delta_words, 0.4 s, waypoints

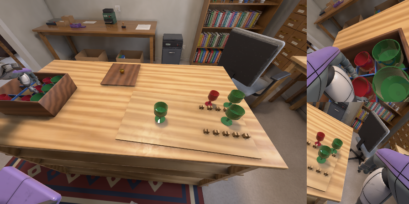R 404 167 39, 0 100 0, 34 0 94, 96, tips 15 -12 123, 21 106 124, 4 106 125, -13 107 122. L -581 368 428, 1 100 1, 38 0 -93, 23, tips 14 -20 124, 15 -72 125, 7 -45 63, -10 -43 56. Base. Head 20 48. Camera 458, 0 74 67, 100 0 0

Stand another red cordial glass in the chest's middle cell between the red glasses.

R right 0 L down 2 tipaway 0 open 5t500504500i500496500m500500500r500500500 B500500500
